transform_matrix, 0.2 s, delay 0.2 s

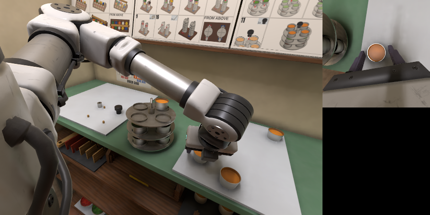R 636 -71 42, 50 18 -85, 33 -94 0, 66. Camera 274 -114 364, 78 40 -48, 48 -88 5
matrix: 0.802 0.330 0.498 0.636 0.279 -0.944 0.176 -0.071 0.528 -0.002 -0.849 0.042; gripper: 0.066

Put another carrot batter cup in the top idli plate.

matrix: 0.801 0.330 0.499 0.636 0.284 -0.944 0.169 -0.071 0.527 0.007 -0.850 0.042; gripper: 0.040
